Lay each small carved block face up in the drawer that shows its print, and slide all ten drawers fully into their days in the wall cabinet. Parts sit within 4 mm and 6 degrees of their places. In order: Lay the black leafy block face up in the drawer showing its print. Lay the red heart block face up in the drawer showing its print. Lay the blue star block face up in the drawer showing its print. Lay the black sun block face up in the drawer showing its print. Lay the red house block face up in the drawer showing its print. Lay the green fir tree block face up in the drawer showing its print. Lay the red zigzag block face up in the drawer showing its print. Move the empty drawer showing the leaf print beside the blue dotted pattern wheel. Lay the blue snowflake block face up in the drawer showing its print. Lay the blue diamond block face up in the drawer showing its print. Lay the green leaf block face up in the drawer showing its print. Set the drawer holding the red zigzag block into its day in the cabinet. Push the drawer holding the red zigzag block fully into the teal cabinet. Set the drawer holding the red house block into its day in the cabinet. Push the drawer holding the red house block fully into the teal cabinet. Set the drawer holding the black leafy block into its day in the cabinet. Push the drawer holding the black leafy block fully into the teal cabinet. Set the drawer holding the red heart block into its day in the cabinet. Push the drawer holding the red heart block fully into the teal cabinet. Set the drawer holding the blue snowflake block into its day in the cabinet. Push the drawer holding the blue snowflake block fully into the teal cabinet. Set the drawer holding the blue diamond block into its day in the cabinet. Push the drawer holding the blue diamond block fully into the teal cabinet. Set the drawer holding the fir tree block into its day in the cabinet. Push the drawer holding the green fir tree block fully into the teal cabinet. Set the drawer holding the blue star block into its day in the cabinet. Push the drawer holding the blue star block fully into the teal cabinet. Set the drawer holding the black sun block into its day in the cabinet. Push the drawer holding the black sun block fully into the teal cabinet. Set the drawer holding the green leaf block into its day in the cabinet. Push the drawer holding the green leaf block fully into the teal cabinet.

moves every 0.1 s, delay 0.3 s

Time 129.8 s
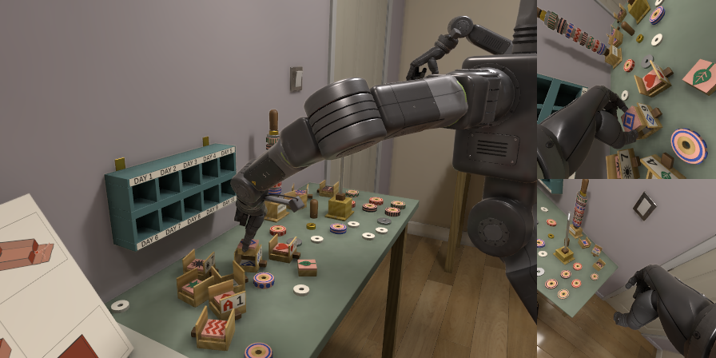C517 R633520599500600500406500535035t515513624i515581626m506543574r490540566l478539559e723505574 L486606469473596506480501402025t514481624i515428625m506455563r490458556l478458551e525517389

hold
hold
hold
L500500501t500493499i501507499
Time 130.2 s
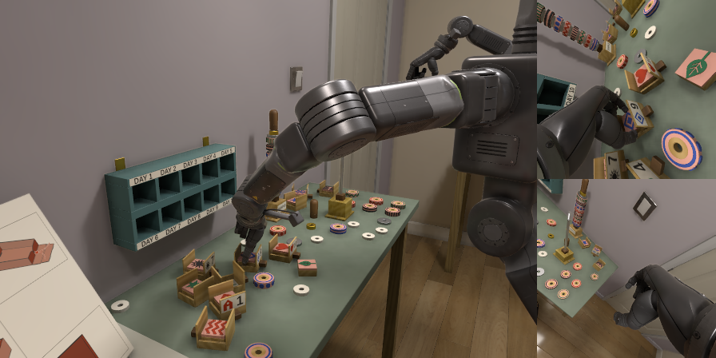C517 R633520599500600500406500535035t515513624i515581626m506543574r490540566l478539559e723505574 L486612469473596506480501402025t514481624i515428625m506455562r490457555l478458550e523518391

Lt500501500i500501500
Li500499500
L500499500t500501500i500498500
L500498500t500501500i500498500
L500494500t500502500i500497500
L500484500t500505500i500494500m500501504r500501504l500501503
L503475499500499500500t501504500m500501506
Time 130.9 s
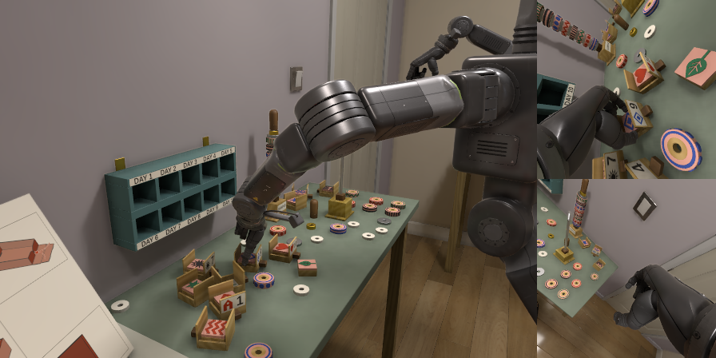C517 R633520599500600500406500535035t515513624i515581626m506543574r490540566l478539559e723505574 L486612469473596506480501402028t514483624i515425625m506455562r490457555l478458550e523518391

L518472494500498500500m500500506r500502507l501502506
L535476488500497501500m500500506r500501504l501501503
L549487484500495501500m500500506l501502503
L553498484500494501500r500500502l501501503
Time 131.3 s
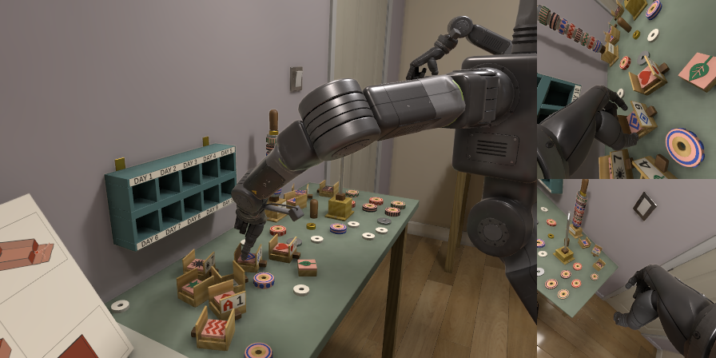C517 R633520599500600500406500535035t515513624i515581626m506543574r490540566l478539559e723505574 L487606469473596506481501402035t514488624i515420625m506456567r490459559l478459553e527517386

L550505490500493501500r500500502
Re500500501 L543506496500493501500r500500502l500500502e517506485
Re501500500 L538506499500493501500r500500502e516513487
L530505500500494501500l500500501e512511492
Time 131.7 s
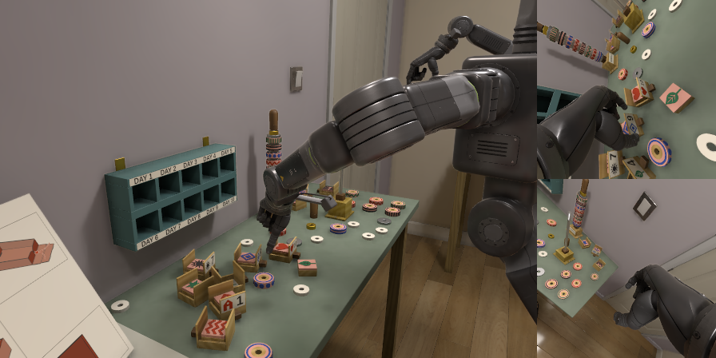C517 R633520599500600500406500535035t515513624i515581626m506543574r490540566l478539559e723505574 L506602462471596504488500401035t515488624i515419625m506456574r490460563l479461558e538515374

L522504501500495500500e506506496
L512502501500497500500e501502500
Le498499502
hold
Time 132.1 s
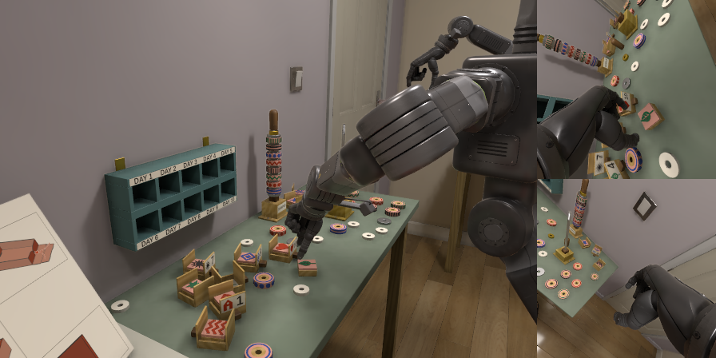C517 R633520599500600500406500535035t515513624i515581626m506543574r490540566l478539559e724505574 L520604461469595501497500400035t515488624i515419625m506456574r490460566l479461559e543519370

hold
hold
hold
hold
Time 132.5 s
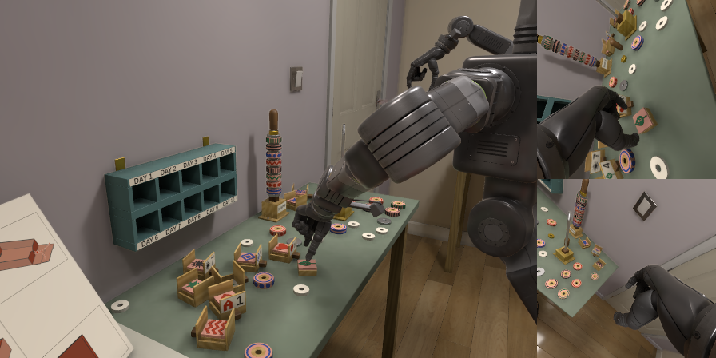C517 R633520599500600500406500535035t515513624i515581626m506543574r490540566l478539559e724505574 L522604461469595501499500400035t515488624i515419625m506456574r490460566l479461560e543519370

hold
L500508501
L500517501e489501509
L500523501e483499514
L500524500e481498517
L500519500e485499514
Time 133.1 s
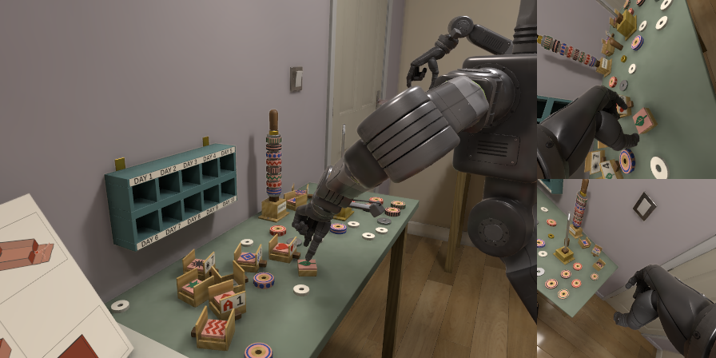C517 R633520599500600500406500535035t515513624i515581626m506543574r490540566l478539559e724505574 L523606461469595501499500400035t515488624i515419625m506456574r490460566l479461560e541519372

L500512501e489499511
hold
L500501501
hold
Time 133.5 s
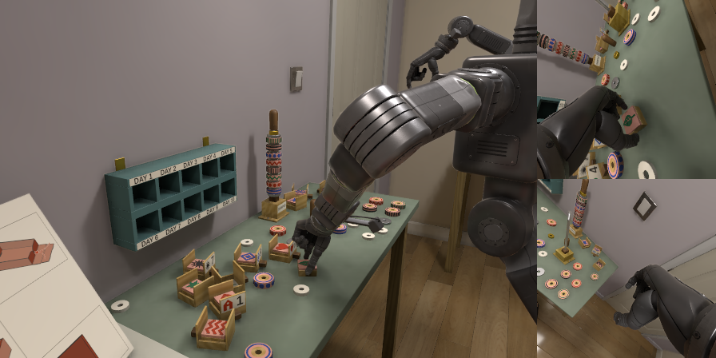C517 R633520599500600500406500535035t515513624i515581626m506543574r490540566l478539559e724505574 L523615461469595501498500400035t515488624i515419625m506456574r490460566l479461560e534519377

hold
hold
Lt500494500i500505500
Lt500490500
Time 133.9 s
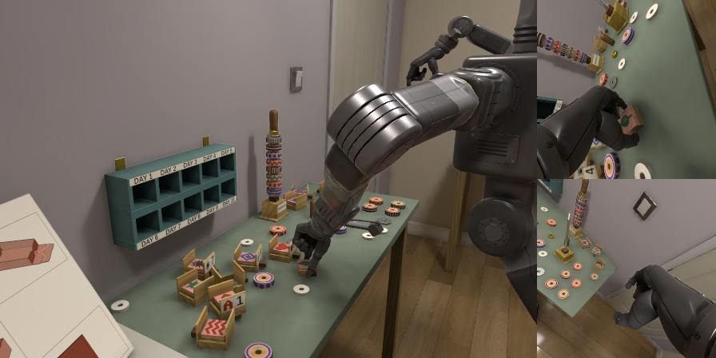C517 R633520599500600500406500535035t515513624i515581626m506543574r490540566l478539559e724505574 L523616461469595501499500400035t515488624i515419625m506456574r490460566l479461560e534519378

Lt500495500i500505500
Lt500496500i500505500
Lt500501500i500501500
Lt501495499i501505499l500500499
Lt501489498i501510498m500500497r500500497l501500498
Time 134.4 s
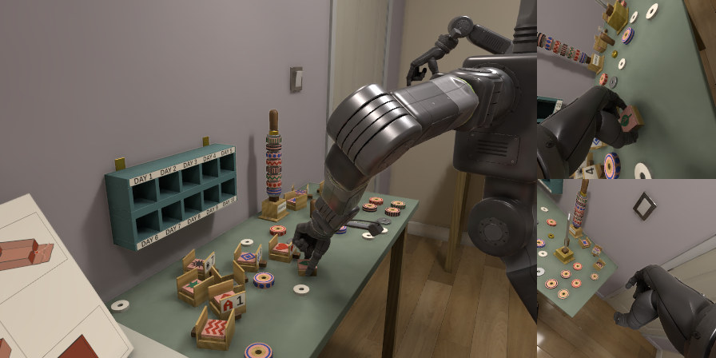C517 R633520599500600500406500535035t515513624i515581626m506543574r490540566l478539559e724505574 L523616461469595501499500400026t515482624i515425625m506456574r490460566l479461560e534519378

Lt501485497i502513498l501500497
L500493500m500500497r500500497
L500482500t501486498i502514498m500500497r500500497l501500497
L495471498500498500500m500500497
L485464495500495500500m500500497r500500497l500499498
L473468491500492500500m500500497r500500497l500500498
